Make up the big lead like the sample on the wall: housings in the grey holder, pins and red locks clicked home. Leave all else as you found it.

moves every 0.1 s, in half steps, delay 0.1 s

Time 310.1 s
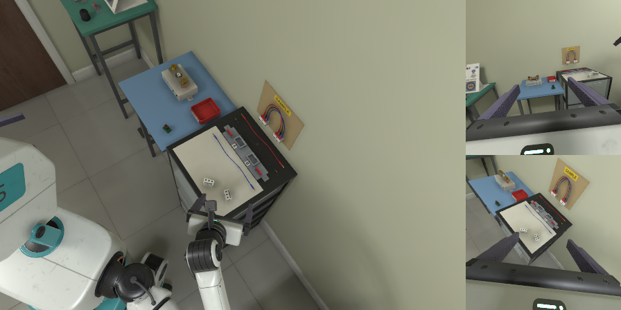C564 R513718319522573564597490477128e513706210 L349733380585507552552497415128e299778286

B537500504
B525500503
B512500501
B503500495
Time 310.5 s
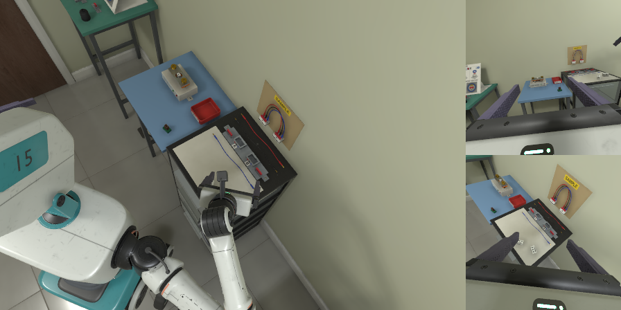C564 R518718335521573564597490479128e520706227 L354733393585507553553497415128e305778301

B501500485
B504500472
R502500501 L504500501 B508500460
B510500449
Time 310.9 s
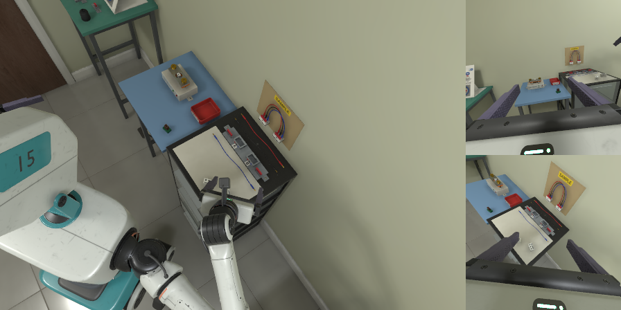C564 R521717328526573563596490473128e518706223 L361733397588507548548497412128e306778306

R501500498 B511499439
R501500498 L500500500 B512499432
B513499428
B513499427
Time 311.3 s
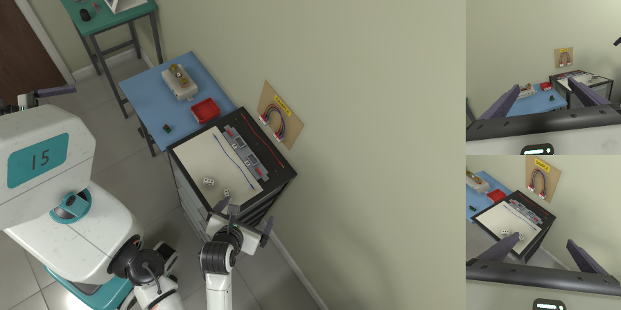C564 R529717308537573557589490455128e506706207 L385733407595507530530497405128e313778327

L500500500 B513499427
B512500430
B511500435
B510499443
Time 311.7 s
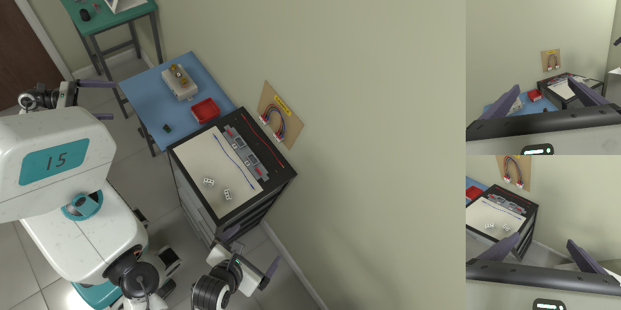C564 R533717285549573548577490436128e489706190 L415733412599507508508497400128e327778351

B509499453
B507500464
R499500502 L497500501 B504500476
B501500489
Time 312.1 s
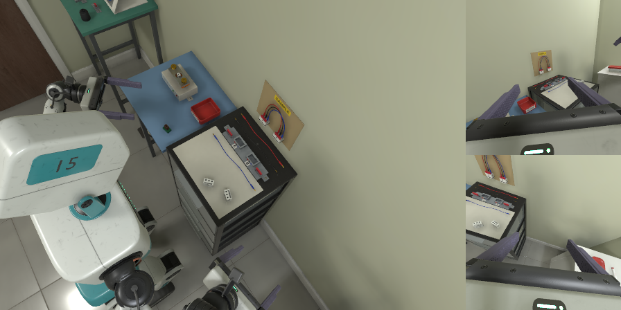C564 R534717270555573541567490427128e475706182 L433733412600507495495497400128e339778364

L498500499
R499500502
hold
L500500500
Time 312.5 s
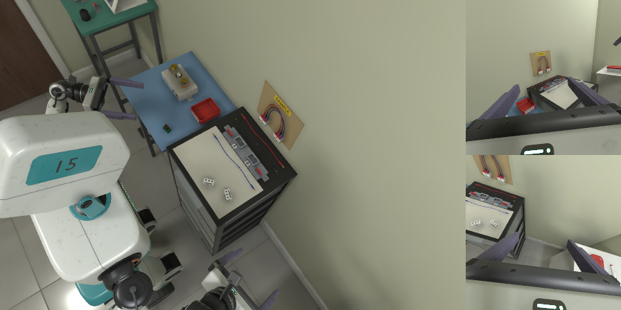C564 R533717269555573540567490426128e473706181 L434733412600507494494497400128e341778366

hold
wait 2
L504500499500502500500
L510498495498504499500
L519494491497506497500e514506517
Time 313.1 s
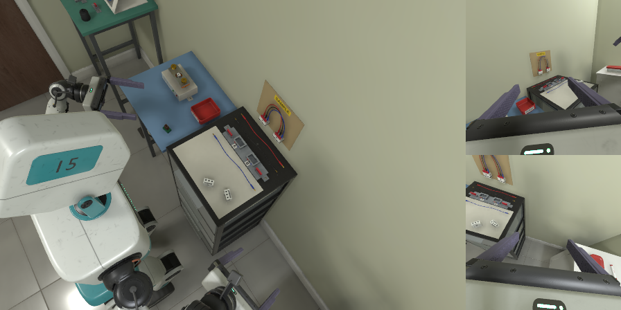C564 R533717269555573540567490426128e474706181 L434733412600507493494497400128e341778366

L528492486497510497500e522510524
L535490482496514499500e525510533
L543488476496516499500e529508541
L550486470494518498500e534508544
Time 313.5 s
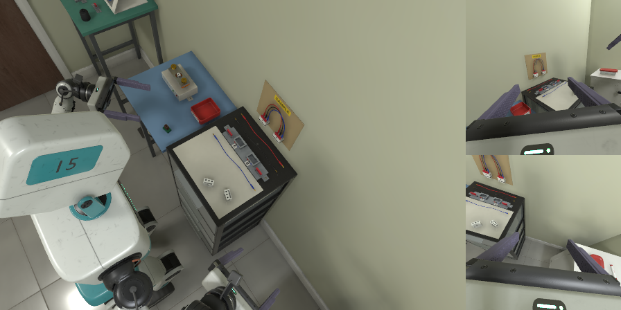C564 R533717269555573540567490426128e474706181 L440731409599505486486495401128e345779371

L551484464496520499500e539506550
L555482459497522501500e543502558
L557482453497524503500e547496563
L557484447498526506500e551490564
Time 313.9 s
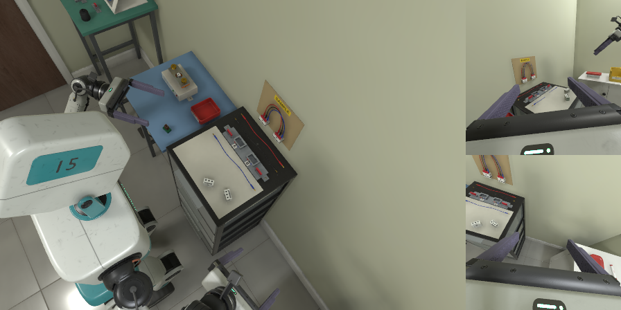C564 R533717269555573540567490426128e474706181 L452728401595504471471492405128e353780383

L556488442501526511500e552484567
L555490440504524514500e552476569
L550494440507522517500e551470571
L546502441509520518500e550462568
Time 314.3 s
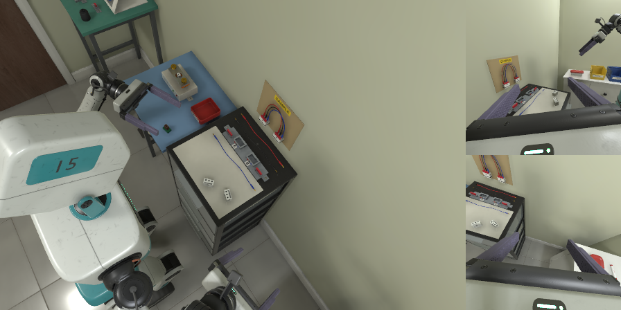C564 R533717269555573540567490426128e474706181 L463725390588510454455489411128e365776398

L540508446510516520500e545456565
L534516452514512523500e541448561
L529524461515508526500e536442558
L526528472517504526500e532438552
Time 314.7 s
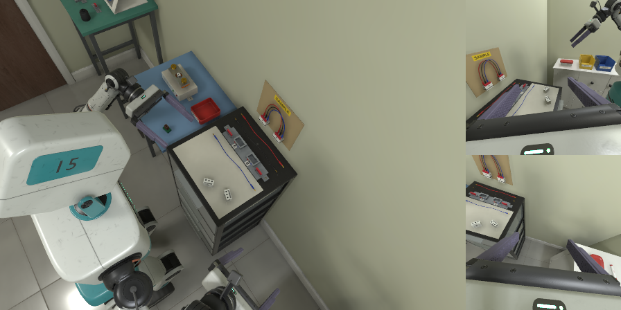C564 R533717269555573540567490426128e474706181 L473727376577529443444488418128e375767412

L522532484517500526500e525434548
L518536495519494527500e518432543
L514538509519490525500e511434537
L510538520517488524500e505436531
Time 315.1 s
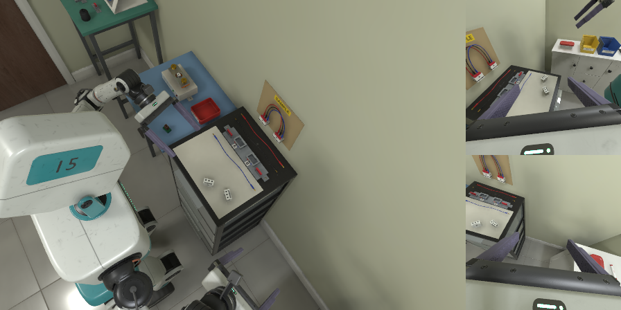C564 R533718269555573540567490426128e474706181 L478733372569549447446487417128e382752423

L505538529516486522500e498438525
L503534537517482520500e495440522
L501528542515480517500e490446518
L499524544514480515500e489452513
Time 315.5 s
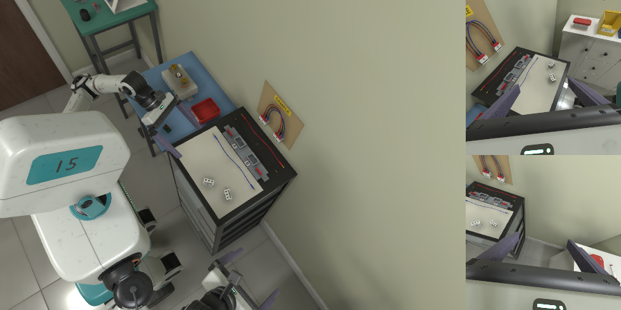C564 R533717269555573540567490426128e474706181 L480742378563569464458491410128e382738429

L494522544512482514500e491458510
L494518544511482512500e489462507
L494514540508482509500e486468504
L493512536506484506500e487476502
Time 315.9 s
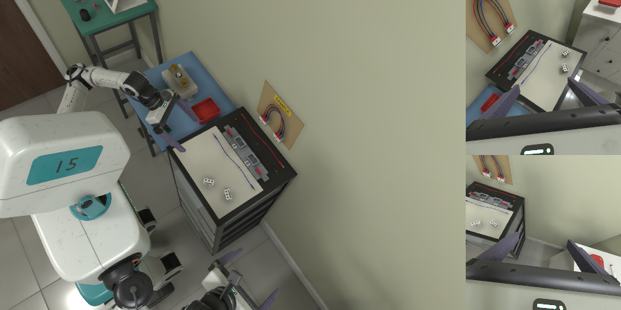C564 R533717269555573540567490426128e474706181 L479747388559578480473496404128e380729431

L492510531506488506500e491478501
L495506523505492506500e493484502
L497502516503494503500e493488502
L498502508
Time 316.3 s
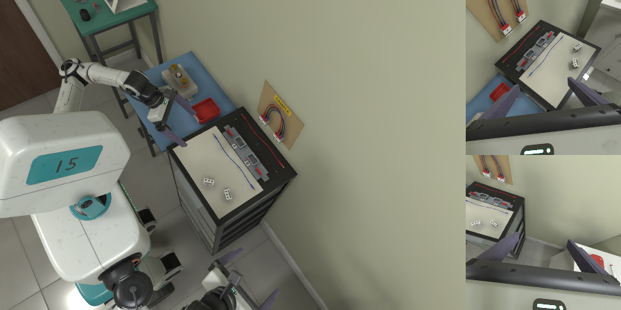C564 R533717269555573540567490426128e474706181 L478749395557582489482499402128e377724432

L499500502
hold
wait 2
R501502504500498500500
R504506514499496502500
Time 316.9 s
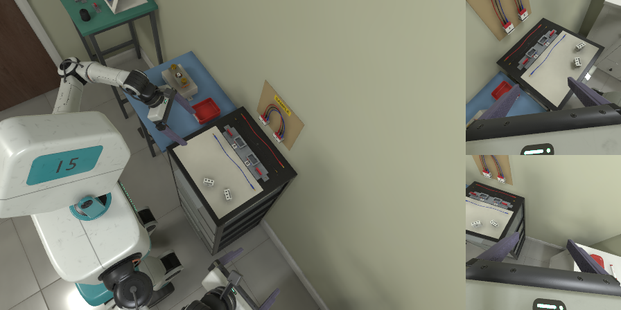C564 R533717269555573540567490426128e474706181 L478749396557582490483500401128e377723432

R509512526499492502500
R511518539501488504500e548510515
R511524552500484506500e564516522
R512530562500482506500e572516531
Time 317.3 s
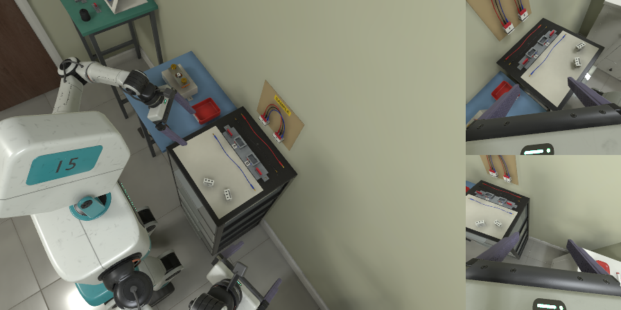C564 R535721276550575544572492431128e480707183 L478749396557582490483500401128e377723432

R508536574498478506500e578520539 L499500502500498500500
R503540583498476506500
R497546589498476506500
R489546595498474506500e578528565
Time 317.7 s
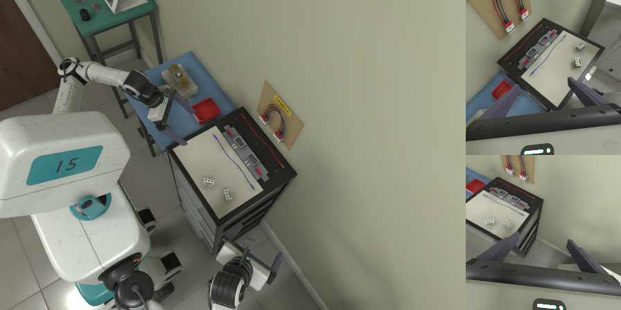C564 R536729293538578550583495445128e498711192 L478749396557582491484500401128e377723432

R482548597498474506500e572526569
R474548595498474506500e563526572 L500502500
R467546590496474505500e557528573
R463542583497476503500e547524571
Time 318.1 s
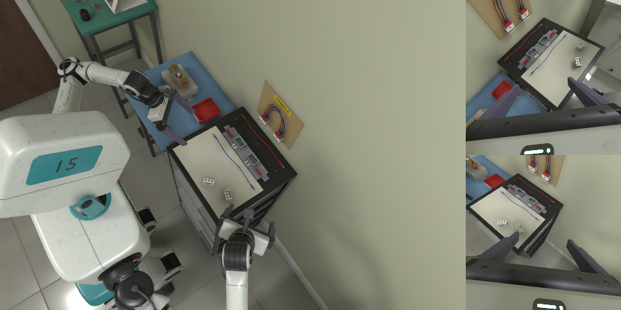C564 R532740314523580555593498463128e515718207 L478750396557582491484500401128e377723432

R462536572499480502500
R464530560499484502500
R470524547499486502500
R476518534499490502500
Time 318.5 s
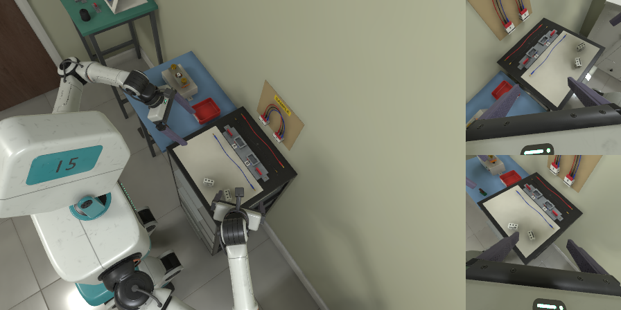C564 R524748329514582556597500477128e523723222 L478749396557582491484500401128e377723432

R486510519500494500500
R494504506
hold
hold
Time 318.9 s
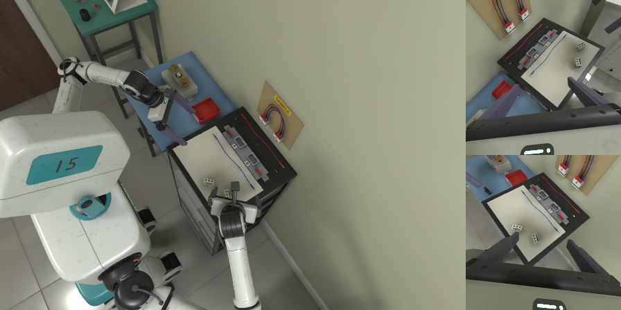C564 R521750333511582556598500481128e525725227 L478749396557582491484500401128e377723432

R499502502500494500482
R499504504497488501464
R499506504496480501500
R496508505496470501460
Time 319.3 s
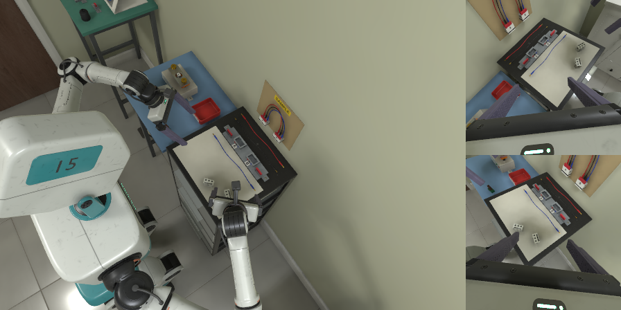C564 R521750333507583556599500487128e525725227 L478749396557582491484500401128e377723432

R496510507494466500460
R496510507494464500460
R496512507494464498472
R496512507494464498500
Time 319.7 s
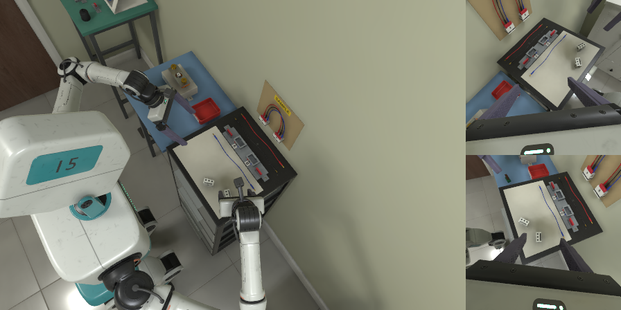C564 R520752335493585552599500513088e526726231 L478750396557582491484500401128e377723432

R496512507494464500500
R498510506494464498500
R496510505495464496500
R496512507495464496500
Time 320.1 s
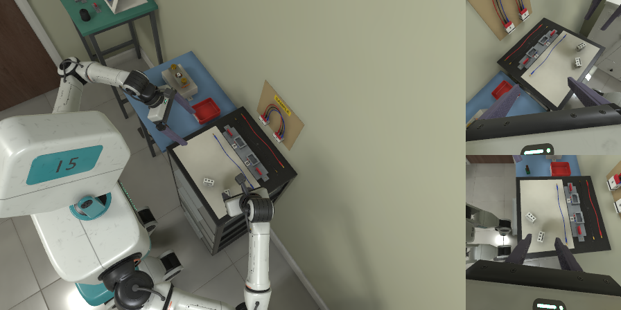C564 R520755336482587546593500537062e528727237 L478750396557582491484500401128e377723432

R496512507495464496500
R496512505495464496500
R499512504495466496500
R496512505495466496500
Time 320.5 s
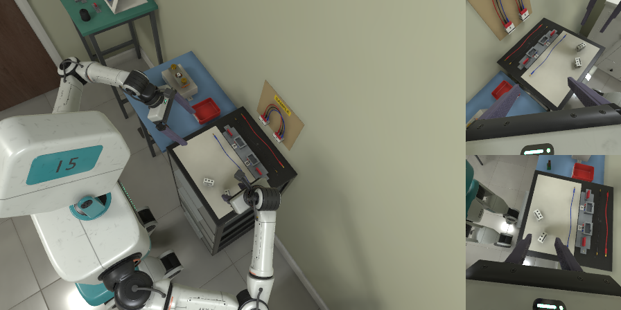C564 R519758337471589534577500564062e529728245 L478749396557582491484500401128e377723432

R496510505495464494500
R496510505496464492500
R499512504495464494500
R499512504497464495500
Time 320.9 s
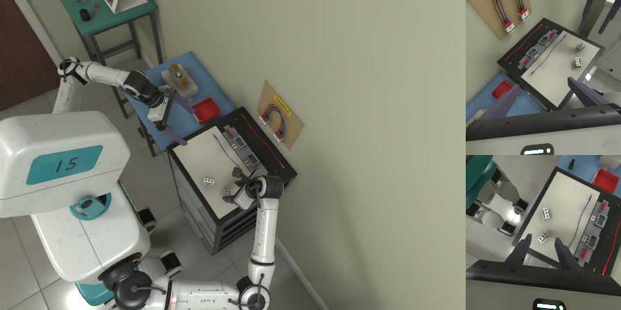C564 R518760339467592523556500583062e530727254 L478749396557582491484500401128e377723432

R498510506498464493500e502480528
R497512503498464493500e503470524
R497510503498464493500e502466526
R499510504498466493500e500472525
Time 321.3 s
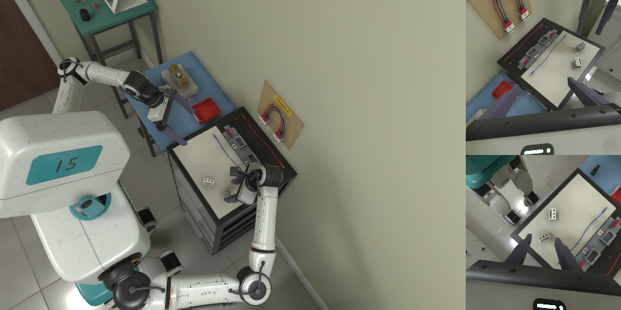C564 R518763339466593511531500595062e530724260 L478750396557582491484500401128e377723432

R501510504498466493500e498480525
R499512504500464494500e498478525
R499512504500464494500e497484522
R499510504500464494500e496492526
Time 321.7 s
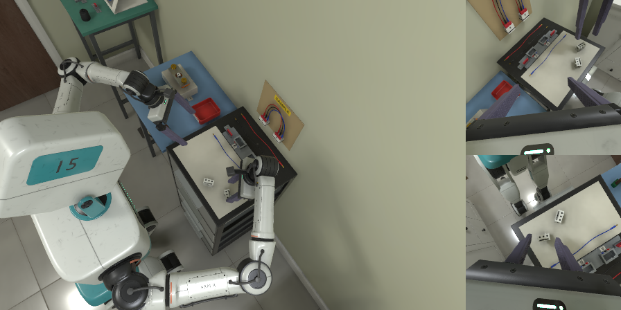C564 R517765340469595501504500600062e530718266 L478749396557582491484500401128e377723432

R499512504500466494500e497486522
R501510504500470494500e497482516
R501506503501476496500e497486510
R501504503501484498500
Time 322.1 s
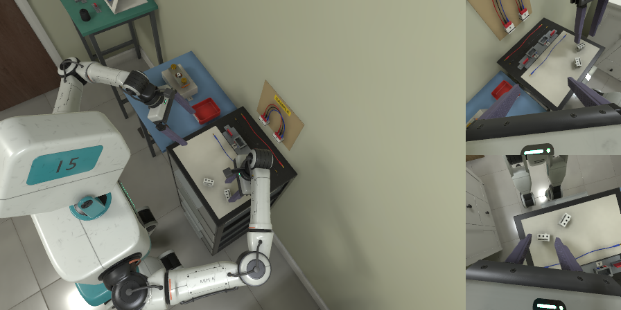C564 R517767341474596494479500598062e530715271 L478749396557582491484500401128e377723432

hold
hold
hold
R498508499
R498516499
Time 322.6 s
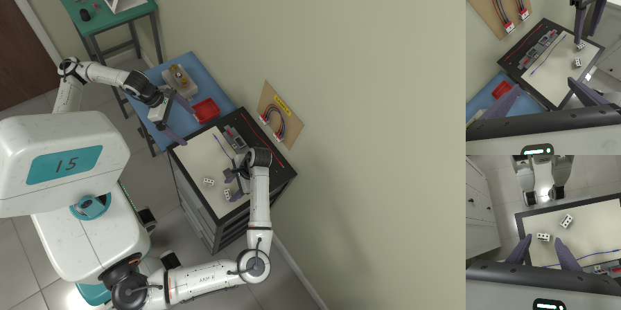C564 R517768341475597493475500597062e529714272 L478750396557582491484500401128e377723432

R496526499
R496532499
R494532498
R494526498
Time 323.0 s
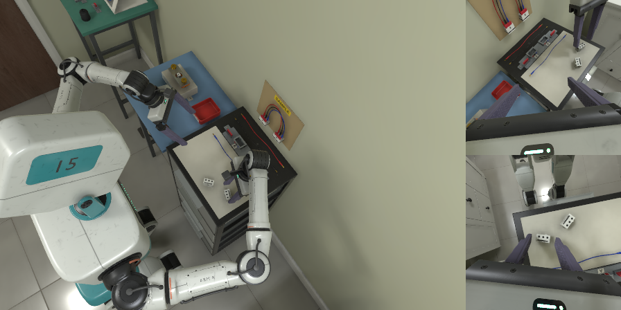C564 R517773341475597493475500597062e529717271 L478749396557582491484500401128e377723432

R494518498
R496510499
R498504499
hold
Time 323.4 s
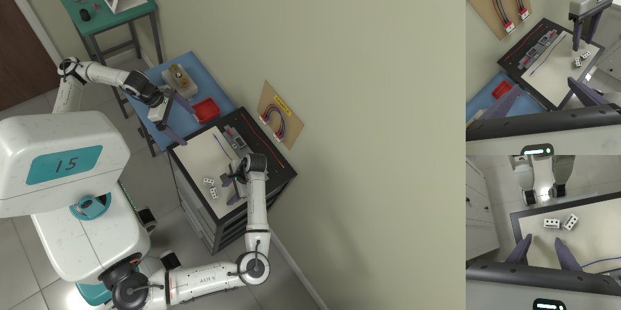C564 R515777341475597493475500597062e529719271 L478749396557582491484500401128e377723432

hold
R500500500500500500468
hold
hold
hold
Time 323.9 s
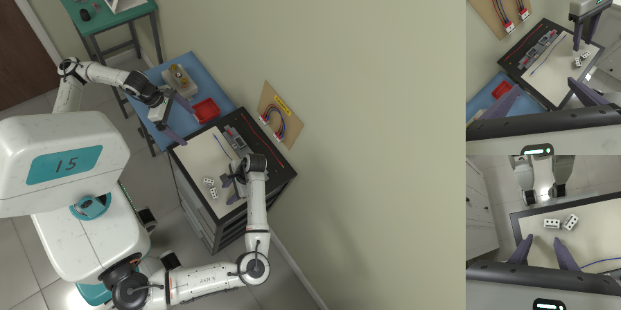C564 R515777341475597493475500597045e529719271 L478749396557582491484500401128e377723432

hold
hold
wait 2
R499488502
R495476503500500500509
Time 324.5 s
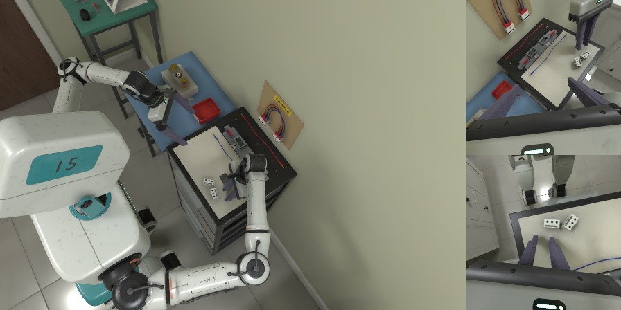C564 R515777341475597493475501597030e529719271 L478750396557582491484500401128e377723432

R492466506500504500500
R489464507499510502517
R487472508501520504500
R485484508501530504509
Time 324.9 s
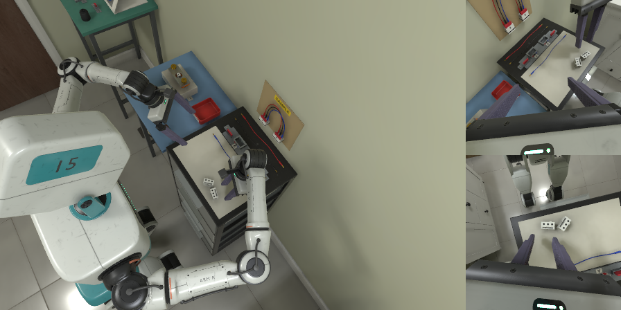C564 R513770342474596494480500598047e529716272 L478749396557582491484500401128e377723432

R487494507500534506500
R487498507500536506506
R487500507500536506500
R489500509500536506500
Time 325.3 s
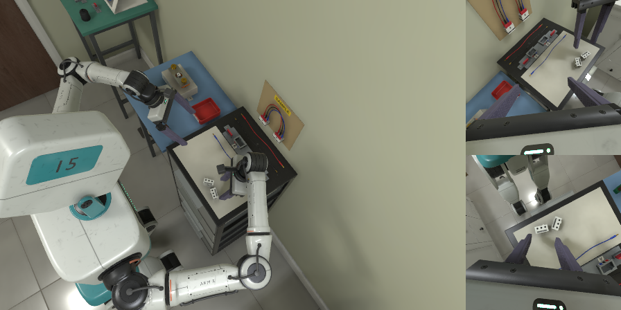C564 R510768344469595502507500600062e530717269 L478750396557582491484500401128e377723432

R489498509502536507500
R487498507502536507500
R490498505502538507500
R489500507503536505500
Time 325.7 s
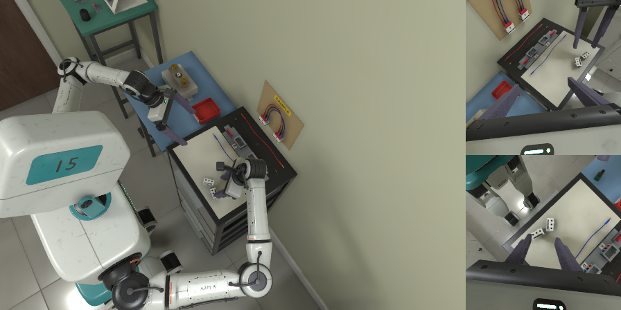C564 R508768345467593512534500594062e531718264 L478749396557582491484500401128e377723432

R489500507503536505500
R489498507505536506500e502496467
R489498507505536506500e501496469
R489498507505536506500
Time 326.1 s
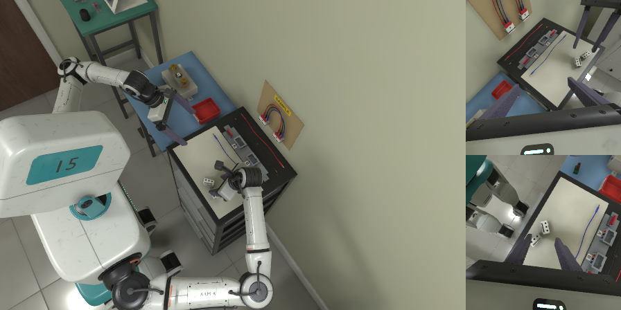C564 R506768347468592524559499581062e531719258 L478750396557582491484500401128e377723432

R491498508505536506500
R490498505505536506500
R490498505505538504500
R490500505505538504500
